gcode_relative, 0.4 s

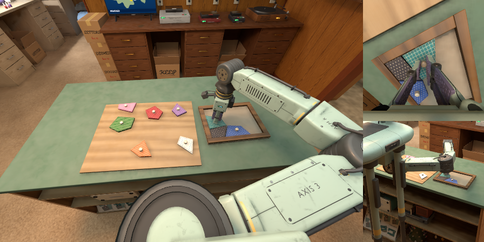R 637 -207 39, 0 -1 -100, 91 -42 0, 12. Base. Head -5 51. Camera 232 -7 541, 63 -6 -78, -9 -100 0

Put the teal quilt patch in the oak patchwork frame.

G91 G1 X0.2 Y0.6 Z-0.4 A0.4 B-0.1 C0.0 S26.3
